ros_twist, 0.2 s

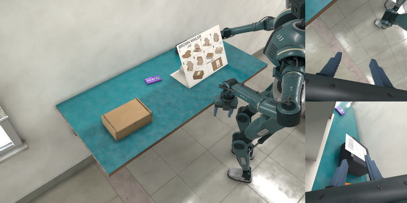R 563 -350 98, 77 58 -25, 45 -23 86, 40. L 295 361 129, -1 0 -100, -97 -25 1, 66. Base. Camera 339 1318 1128, 25 -66 -71, -94 -35 0

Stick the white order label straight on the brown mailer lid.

right_twist: {linear: {x: 0.039, y: 0.101, z: -0.057}, angular: {x: -0.04, y: -0.30, z: 0.07}}
right_gripper: {position: 0.040}
left_twist: {linear: {x: 0.000, y: 0.000, z: 0.000}, angular: {x: 0.00, y: 0.00, z: 0.00}}
left_gripper: {position: 0.066}
cmd_vel: {linear: {x: 0.000, y: 0.000}, angular: {z: 0.00}}
